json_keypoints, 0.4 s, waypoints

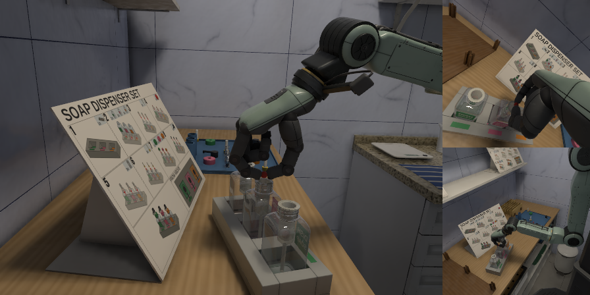R 419 268 138, 0 0 -100, 92 39 0, 0, tips 22 41 128, 25 67 130, 8 53 80, -13 50 71. Base. Camera 295 766 341, 36 -89 -28, -92 -39 4
{"arm": {"points": [418.5, 268.6, 258.3, 409.5, 264.4, 138.2, 428.2, 272.4, 138.3], "thumb": [22.0, 40.9, 128.5], "index": [24.6, 67.4, 130.4], "middle": [8.4, 53.3, 80.1], "ring": [-13.2, 50.5, 71.3]}, "base": [0.0, 0.0, 0.000]}

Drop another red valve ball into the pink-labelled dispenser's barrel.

{"arm": {"points": [418.4, 268.4, 255.8, 408.7, 263.9, 135.8, 428.8, 272.5, 135.8], "thumb": [22.3, 39.3, 128.7], "index": [24.5, 68.5, 130.6], "middle": [8.4, 53.3, 80.0], "ring": [-13.1, 49.6, 72.1]}, "base": [0.1, 0.0, 0.000]}
